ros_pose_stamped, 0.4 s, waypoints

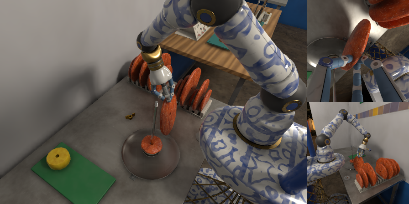R 397 3 197, -45 -4 -89, -87 -18 45, 5, tips 0 -22 143, 6 0 146, -4 -1 146. Base. Camera 173 558 767, 33 -62 -71, -85 -53 7
pose: {position: {x: 0.3969, y: 0.0034, z: 0.1975}, orientation: {x: 0.751, y: -0.619, z: -0.165, w: 0.164}}
gripper: {position: 0.0052}
thumb: {thumb_x: 0.0000, thumb_y: -0.0221, thumb_z: 0.1431}
index: {index_x: 0.0056, index_y: -0.0002, index_z: 0.1461}
middle: {middle_x: -0.0041, middle_y: -0.0006, middle_z: 0.1463}
base: {forward: 0.0000, left: 0.0000, turn_left: 0.000}

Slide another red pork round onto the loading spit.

pose: {position: {x: 0.4141, y: 0.0024, z: 0.2075}, orientation: {x: 0.737, y: -0.661, z: -0.101, w: 0.102}}
gripper: {position: 0.0273}
thumb: {thumb_x: 0.0000, thumb_y: -0.0068, thumb_z: 0.1366}
index: {index_x: -0.0237, index_y: -0.0133, index_z: 0.1220}
middle: {middle_x: 0.0258, middle_y: -0.0142, middle_z: 0.1204}
base: {forward: 0.0001, left: -0.0001, turn_left: 0.000}
